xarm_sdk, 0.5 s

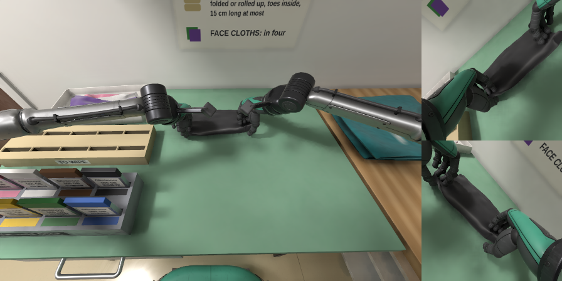R 565 -115 821, 1 4 -100, 93 38 2, 39, tips 15 20 124, 21 73 125, 4 75 125, -13 74 122, -28 75 110. L 547 78 816, 2 -3 -100, -100 8 -2, 11, tips 15 -34 124, 21 -59 125, 4 -62 125, -12 -55 121, -27 -57 109. Base. Head 0 38. Camera 175 0 1217, 64 0 -77, 0 -100 0
right.set_servo_cartesian([565.3, -115.5, 821.3, 178.8, -2.1, 112.3])
right.set_gripper_position(343)
right.move_thumb(14.9, 20.1, 124.1)
right.move_index(21.1, 73.2, 125.2)
right.move_middle(4.0, 74.7, 125.2)
right.move_ring(-12.5, 74.2, 121.7)
right.move_little(-27.9, 75.5, 109.5)
left.set_servo_cartesian([547.4, 78.4, 816.0, -178.7, -1.5, -94.4])
left.set_gripper_position(101)
left.move_thumb(15.4, -34.2, 124.1)
left.move_index(21.3, -59.2, 125.4)
left.move_middle(4.1, -62.0, 125.2)
left.move_ring(-12.3, -55.1, 121.4)
left.move_little(-27.4, -57.2, 109.0)
base.move(0.0, 0.0, 0.0)
head.move(0.0, 38.1)

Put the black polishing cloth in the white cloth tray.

right.set_servo_cartesian([566.2, -110.4, 814.3, 178.8, -2.1, 112.6])
right.set_gripper_position(307)
right.move_thumb(14.9, 22.1, 124.2)
right.move_index(21.0, 71.3, 125.2)
right.move_middle(4.0, 72.5, 125.0)
right.move_ring(-12.5, 69.8, 121.7)
right.move_little(-27.9, 72.2, 109.5)
left.set_servo_cartesian([547.1, 78.5, 814.5, -178.9, -1.5, -94.3])
left.set_gripper_position(102)
left.move_thumb(15.6, -34.7, 124.1)
left.move_index(21.4, -59.4, 125.4)
left.move_middle(4.1, -61.3, 125.3)
left.move_ring(-12.3, -55.0, 121.4)
left.move_little(-27.5, -57.1, 109.0)
base.move(0.0, -0.2, 0.0)
